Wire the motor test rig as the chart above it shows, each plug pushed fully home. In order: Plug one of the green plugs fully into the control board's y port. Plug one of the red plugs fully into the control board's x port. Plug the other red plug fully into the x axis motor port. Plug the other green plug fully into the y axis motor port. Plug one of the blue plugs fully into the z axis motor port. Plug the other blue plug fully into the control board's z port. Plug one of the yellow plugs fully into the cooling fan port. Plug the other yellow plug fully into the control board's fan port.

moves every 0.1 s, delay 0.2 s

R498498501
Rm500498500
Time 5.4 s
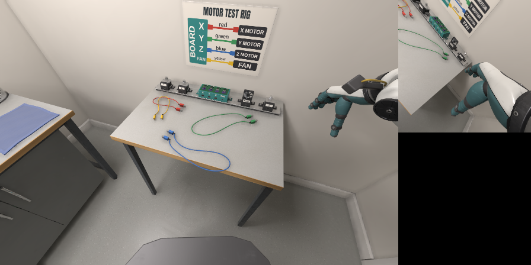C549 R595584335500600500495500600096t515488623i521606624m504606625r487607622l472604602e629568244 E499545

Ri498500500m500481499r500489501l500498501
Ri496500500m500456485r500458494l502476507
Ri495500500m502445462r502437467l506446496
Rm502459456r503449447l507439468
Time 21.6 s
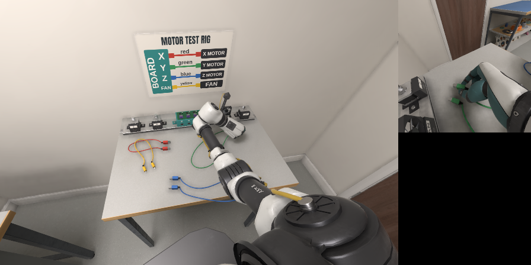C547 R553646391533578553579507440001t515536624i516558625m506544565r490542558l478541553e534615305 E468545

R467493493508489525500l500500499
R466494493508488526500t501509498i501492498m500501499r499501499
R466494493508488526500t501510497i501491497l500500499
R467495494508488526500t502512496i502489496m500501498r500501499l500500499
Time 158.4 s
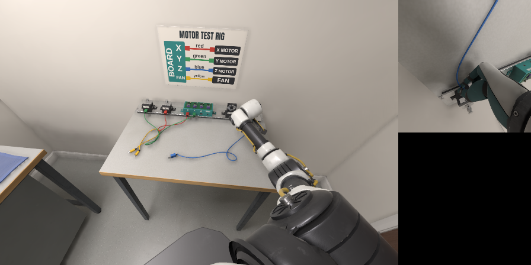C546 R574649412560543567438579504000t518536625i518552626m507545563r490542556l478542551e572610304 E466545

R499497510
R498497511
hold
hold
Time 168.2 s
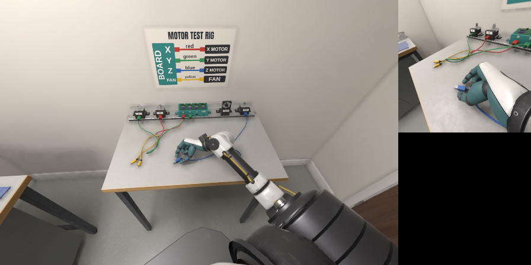C547 R483653349441569458442500581014t515527625i515567625m507544574r490540566l479539560e570624282 E466545

R500501499
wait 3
Rt499506500i500496500
hold
Ri500495500
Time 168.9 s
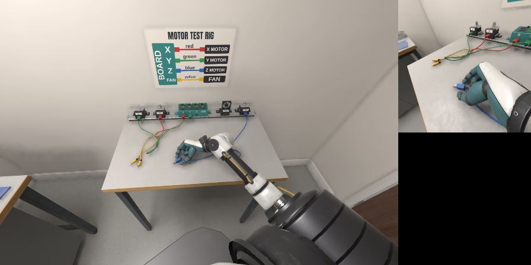C546 R483655350442570458441500581013t516527625i515567625m507544574r490540566l479539560e569625282 E466545

Rt499506499i501495500
Rt499505500i501495500
Rt499505500i501495500
Rt498504500i500495500
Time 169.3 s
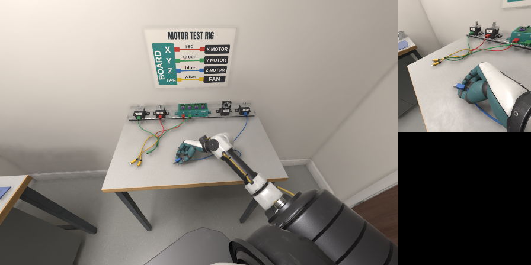C546 R483655350442570458441499581005t516533625i515562625m507544574r490540566l479539560e569625282 E466545

Rt499503499i500497499
Rt499507497i501493497m500500498r500500498l500500498
Rt500511496i502490496m500500497r500500497
Rm500500497l501500497
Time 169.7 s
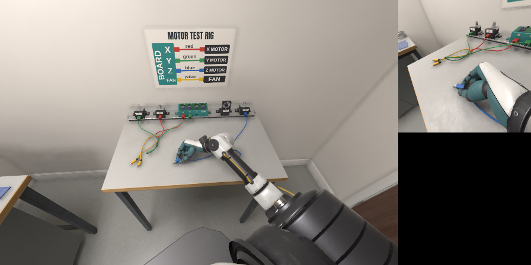C546 R483655350441570458441499581001t517535625i516559626m507544574r490540566l479539560e569624282 E466545

Rt499508497i501493498m500500497r500500497
Rt499504499i500496499m500500497r500500497l501500498
Rm500500497l500500498
Rm500500497r500501498
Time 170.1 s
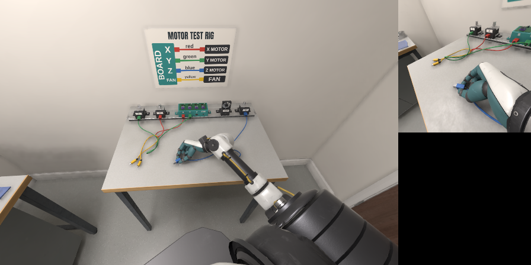C546 R483655349442570458441500581000t517536624i516558625m507544570r490540563l479539557e569625282 E466545

R499498500t499508498i501493498r500501498l500501498
R499493499t499507498m500500498
R499487499r500501498
R500480500l500501499
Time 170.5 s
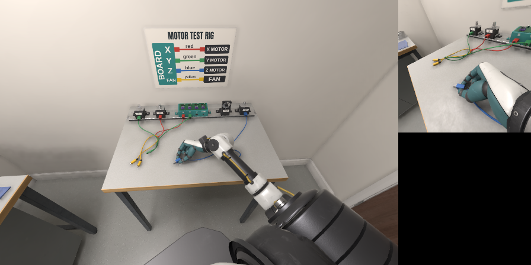C547 R483655350442570458441500581001t516536624i516559625m507544567r490541560l479540554e569625282 E466545

R501477501499501500500t501507498m500500499
R503476503493507501500
R506478505486513502500
R509481508481517503500
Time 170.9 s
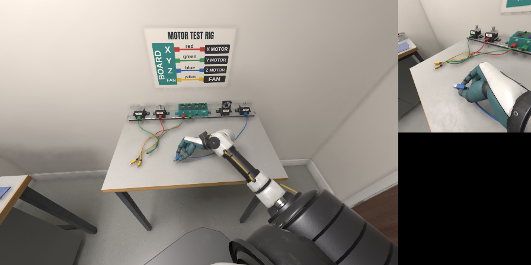C547 R483649350441570458442500581001t515536624i516559625m507544566r490542558l478541553e572623284 E466545

R510483509479519503500
R510485510478520504500
R510486512479520504500
R510488513479521505500
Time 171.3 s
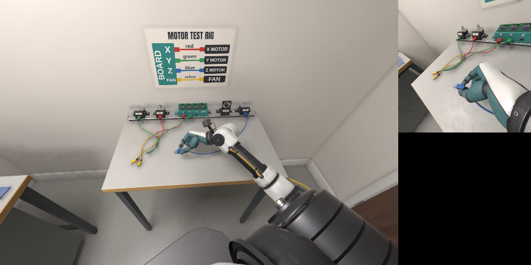C547 R486641353431558457460518590001t516536624i516559625m507544565r490542558l478541553e578618286 E466545

R510489514479521505500
R510490514479521506500
R510491515479521506500
R509493516479522506500
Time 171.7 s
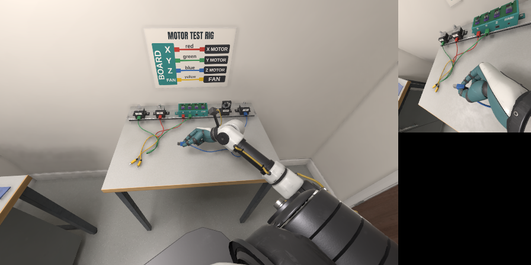C547 R490636359416542464484543589001t516536624i516559625m507544565r490542558l478541553e583613288 E466545

R509495517480522506500
R509496518480522507500
R509497519481522508500
R508498520481522508500
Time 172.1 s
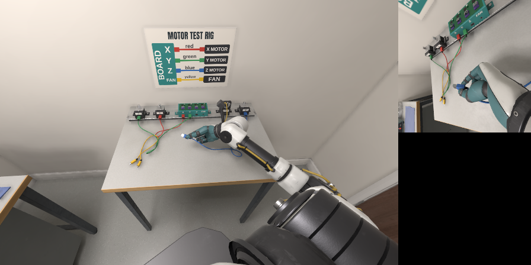C547 R493633366406527481504566575001t516536624i516559625m507544565r490542558l478541553e586610290 E466545

R507499520481522508500
R507500521481522508500
R507501522482522509500
R507503523482523509500
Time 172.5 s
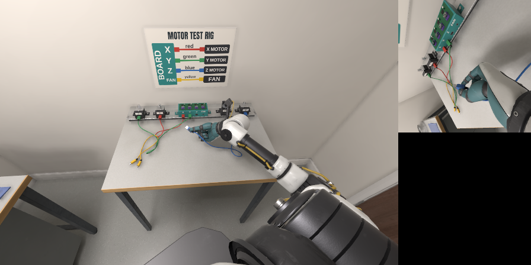C547 R496632375401515505515584552001t516536624i516559625m507544565r490542558l478541553e585610291 E466545

R507504524482523510500
R506506525482522510500
R506507527483522510500
R505509526483523510500
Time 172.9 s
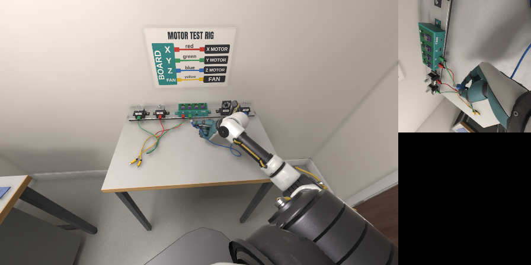C547 R499633384405508529516595527001t516536624i516559625m507544565r490542558l478541553e580613292 E466545

R504510525484522510500
R503512524488517508500
R502514524493511505500
R500516523497506502500
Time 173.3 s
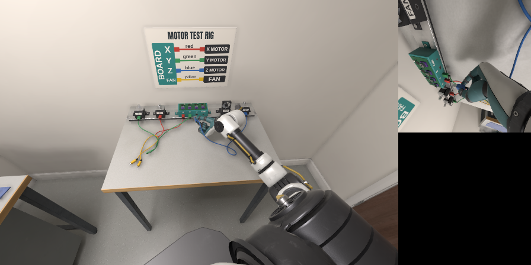C547 R502637396416506554507600500001t516536624i516559625m507544565r490542558l478541553e571616295 E466545

R499517522499503500500
R498516518500502499500t502509497i501492497m500500499r500501498l500500499
R498513513500502499500t502510497i501490497m500501498
R499506506t502508497i501492497l500500498
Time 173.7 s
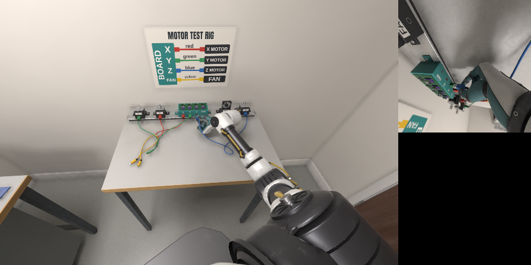C547 R503644407424507565500600490001t516536624i516559625m507544565r490542558l478541553e561617300 E466545

Rt501506498i501493498l500500499
R500498499
Rm500499501l501500501
Rr500500501
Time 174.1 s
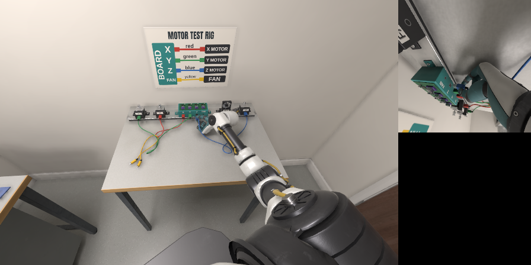C547 R502648411426507566501599490001t517536624i516559625m507545563r490542556l478541551e557617302 E466545

hold
hold
R499498502498498501500
R499498505497497502500
R500497506
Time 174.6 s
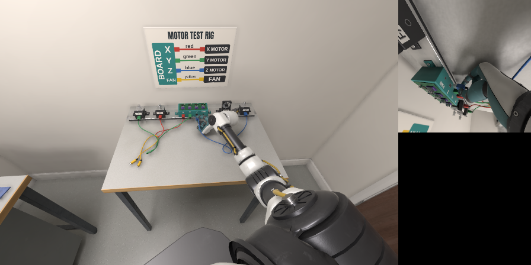C547 R502648411426507566501599490001t517536624i516559625m507544564r490542557l479541552e556617302 E466545

R500498504
R499497503
R499497503
R499498503
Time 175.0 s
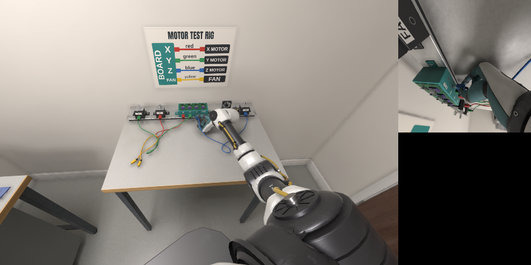C547 R502648413424508564499599487001t517536624i516559625m507544564r490542557l479541552e555615305 E466545

R500498503
R499497502500500500500t501508498i501492498m500501499r499500499l500500499
R499497502t502510497i501490497
Rt503511497i502488496r500501499
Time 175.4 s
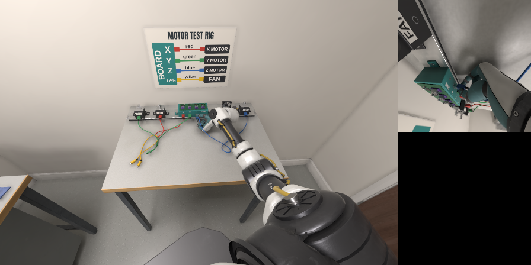C547 R502649415424508564499599487000t516536624i516559625m507544564r490542557l479541552e553614307 E466545

Rt503512496i502486495r500501499
Rt503514495i502484494
R499497501500500500500t504518493i504481492
R499497502499500500500
R499497503
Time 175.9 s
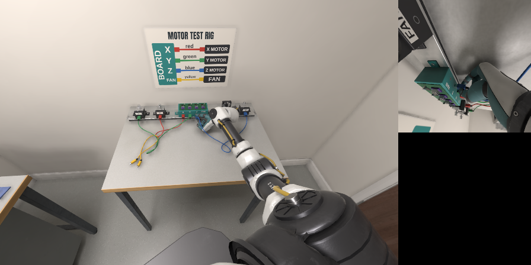C547 R502648415424508564500599487000t516537624i516559625m507545563r490543556l478541551e553614307 E466545

R499497504499500500500i501480492
R499496505499500500500
R499496505
R499497504499501502500
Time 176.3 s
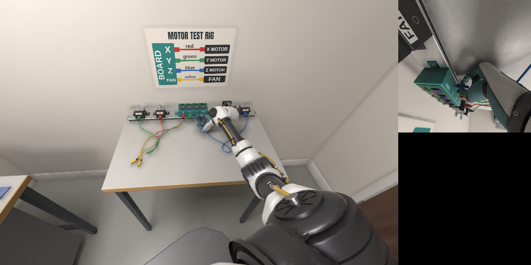C546 R502649415423510564500599485000t516538624i518559626m507545563r490543556l478541551e552613308 E466545

R499498503499501506500
R500498502500501506500
R500498502500500502500
R499498502501500495500t507517494i504480492m499500499
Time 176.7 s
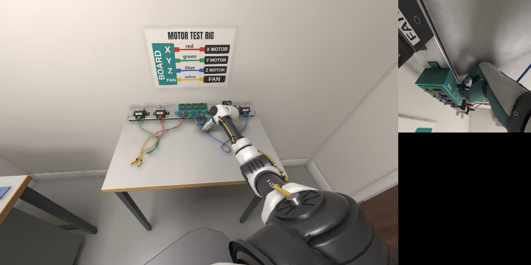C546 R502649416423509564497598483000t515538623i516559625m507545563r490543556l478541551e552612309 E466545

R498496502501500489500
R497495502501500490500
R497494502501501497500
R497495503501501503500
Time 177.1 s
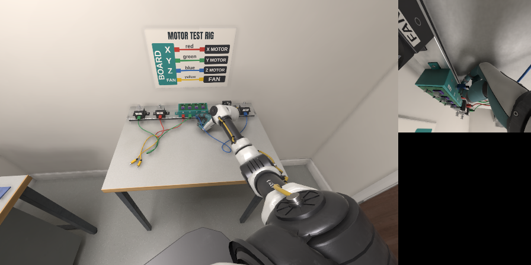C546 R502649416424512563501599483000t516538624i518559626m506545563r490543556l478541551e551612309 E466545

R499497503501500504500
R500497503500500503500
hold
Ri500479491
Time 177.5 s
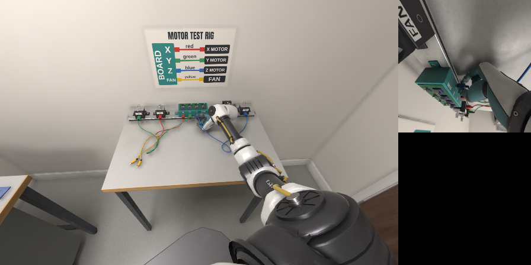C546 R501649416424512564501599483000t517539624i519559626m506545562r490543556l478541551e551613309 E466545

hold
Rt506516494i502480492
hold
hold
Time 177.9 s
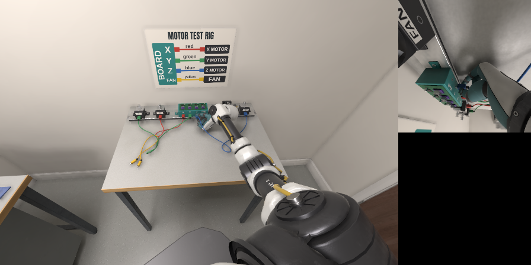C546 R502649416424512563500598483000t515538624i516559625m506545562r490543556l478541551e551612309 E466545

R499497500
R499498499501500501500t506513496i503485495
R499498499t502504499i501495499
Rt500499500i500501500
Rt500497500i499503500
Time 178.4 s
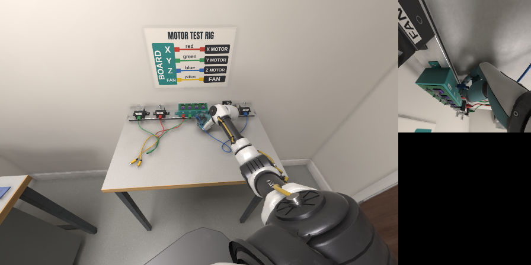C547 R502649416423511563500599483000t516538624i516559626m506545562r490543556l478541551e551612309 E466545

Rt500496500i499504500
hold
Rt500497500m500500501r500499501l500500501
Rt500497500m500499505r500498503l500500503
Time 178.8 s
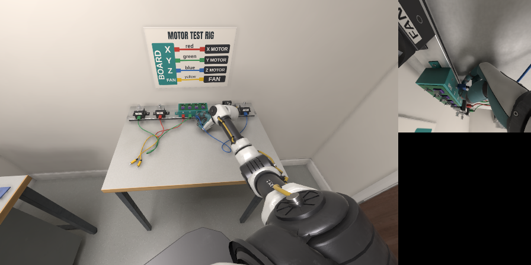C547 R502649416423510564500599483005t516534624i515563626m506545562r490543556l478541551e551612308 E466545

Ri500500499m500499504r500499503l500499503
Rm500499507r500499506l501498505
R500498498500500498500t500499500m500500503r500499505l500499503
R500498494502500492500m500500502r500500504l500500503
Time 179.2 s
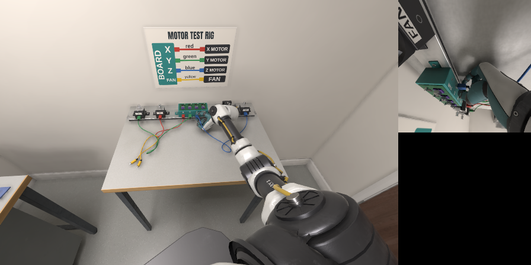C547 R502648416423510564499599483008t516531624i515564625m506544566r490542559l478541554e551612309 E466545

R500498490505499486500m500500502r500500502l500500502
R500499487506499482500r500500502
R499498489507498480500m500500502
R499498492507499480500m500500502l501500501
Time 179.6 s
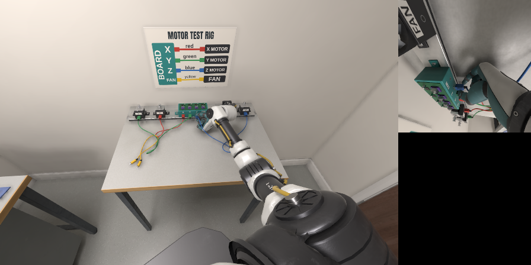C547 R502649414425517563512598488009t515530624i515564625m506543570r490541564l478540558e551614307 E466545

R498497496507499481500m500500502r500499501
R498497498506499481500m500500502
R498496499506499481500m500500502l500499501
R499496498506499480500
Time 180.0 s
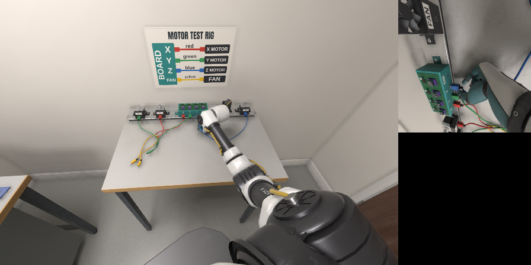C547 R502649411429529564535594496009t515530624i515564625m506543572r490541565l479540559e546618303 E466545

R499497498506499482500
R499497498504499488500
hold
hold
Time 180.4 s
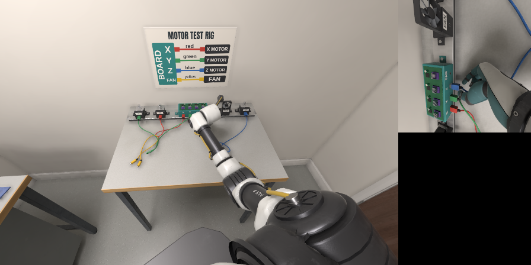C547 R502649411438542566560580505008t515530624i515564625m506543574r490540566l479539560e538620301 E466545

hold
hold
R499498500
Rt499504500i500496500
R500497500
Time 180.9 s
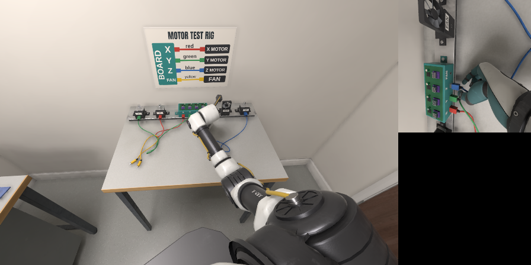C547 R502649411438543566561579506008t515530624i515564625m506543574r490540566l479539560e537620301 E466545

Rt500504500i500496500
Rt500503500i500496500
Rt500503500i500496500
Rt500503500i500496500
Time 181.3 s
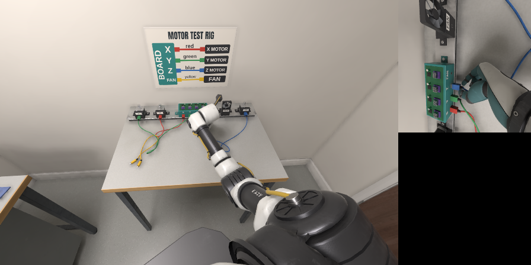C547 R502649412438543566561579506003t515534624i515561625m506543574r490540566l479539560e537620301 E466545

Rt500504500i500495500
Rt500504500
Rt500504500i500498500
Rt500505500i500500499
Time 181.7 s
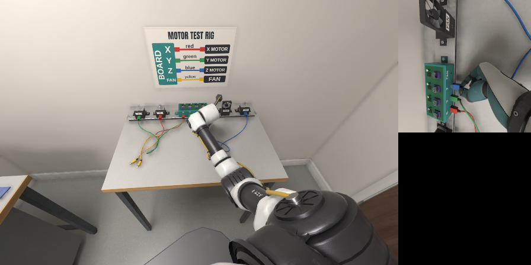C547 R502649412438543566561579506000t515537624i516557626m506543574r490540566l479539560e537620301 E466545

Rt500506499
Rt500506499
Rt502510497i502489497m500500499r500501499l500501499
Rt503517493i504480493m500500497r500500497l501500497
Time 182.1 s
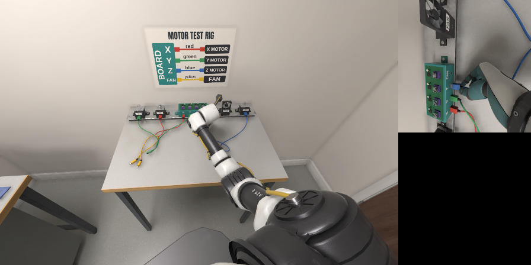C547 R502649412438543566561579506000t514539625i516558626m506543574r490540566l479539560e537620301 E466545

Rt504523489i505474489l501500497
R499498501t503523490m500500497r500500497l501501497
R498496503m500500497r500500497l501500497
R498496503t503520492i504479491m500500497r500500497l500500498
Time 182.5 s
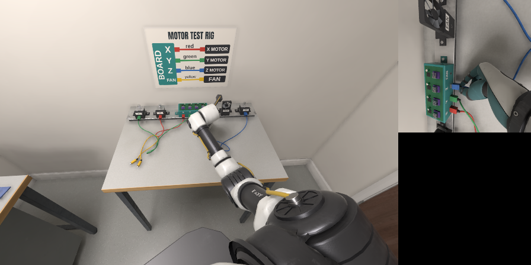C547 R502649412438543566561579506000t515541624i518556626m506543571r490540564l479539557e537620301 E466545

R497496505501500500500t504523490i505476489m500500497r500500497l500500498
R497495506m500500497r500500497l500500498
R497495507m500500497l500501498
Rm500500497r500501498l500501498
